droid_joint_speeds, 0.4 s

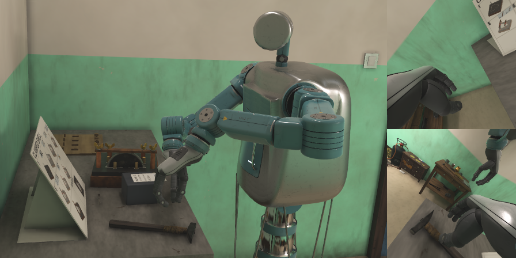R joints 52 4 -61 93 55 -68 -9, 397 133 953, -2 11 -99, 18 98 11, 43, tips 15 17 124, 21 75 125, 4 76 125. L joints 97 75 -96 125 52 -77 77, 459 359 1042, 0 1 -100, -93 -38 0, 26, tips 15 -26 124, 21 -67 125, 4 -68 125. Torso joints 355. Base. Camera 672 1496 1535, -22 -94 -26, -98 21 6

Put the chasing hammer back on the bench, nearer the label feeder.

[0.06, 0.21, 0.16, 0.48, -0.07, -0.28, 0.46, 0.56, 0.000, 0.000, 0.000, 0.000, 0.000, 0.000, 0.000, 0.000, 0.000, 0.00, 0.00, 0.00, 0.00, 0.00, 0.00, 0.00, 0.73, 0.000, 0.000, 0.000, 0.000, 0.000, 0.000, 0.000, 0.000, 0.000, 0.000, 0.000, 0.000, 0.000]
